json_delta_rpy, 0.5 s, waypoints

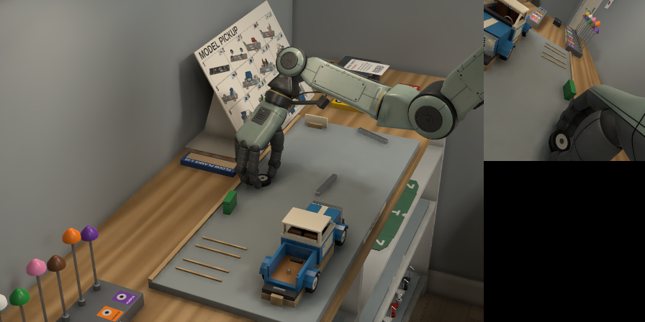R 662 132 37, 0 -1 -100, 18 98 -1, 35, tips 20 28 149, 31 83 150, 8 82 150, -13 49 80. Camera -189 1366 937, 51 -70 -50, -81 -59 -2

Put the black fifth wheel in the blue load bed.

{"arm": {"position": {"x": 0.0, "y": 0.0, "z": 2.0}, "rotation": {"roll": 0.3, "pitch": 0.1, "yaw": 0.2}, "grip": 0.15, "thumb": {"thumb_x": 0.6, "thumb_y": 11.0, "thumb_z": -1.9}, "index": {"index_x": -0.7, "index_y": -5.1, "index_z": -0.6}, "middle": {"middle_x": 0.0, "middle_y": -5.3, "middle_z": -0.9}, "ring": {"ring_x": 0.0, "ring_y": 0.0, "ring_z": -3.5}}}
